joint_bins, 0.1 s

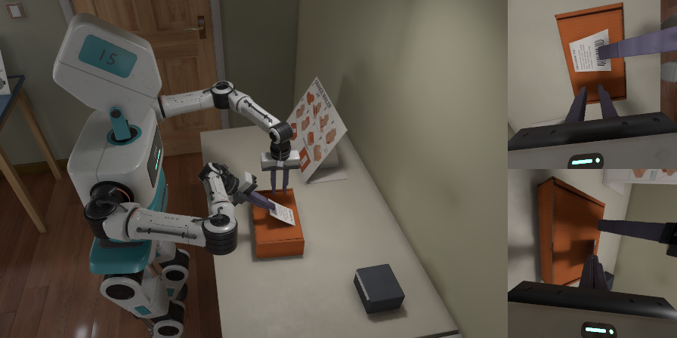R joints 91 18 -104 119 37 -89 16, 502 -20 149, 74 2 -67, 67 2 74, 0. L joints 94 15 -94 71 95 -89 -32, 539 63 147, 0 0 -100, -100 -3 0, 27. Torso joints 382. Base. Camera 424 -929 1156, 2 74 -67, 100 -4 -2

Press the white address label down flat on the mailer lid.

125 127 126 130 124 127 131 0 128 128 128 128 128 128 128 55 128 128 128 128
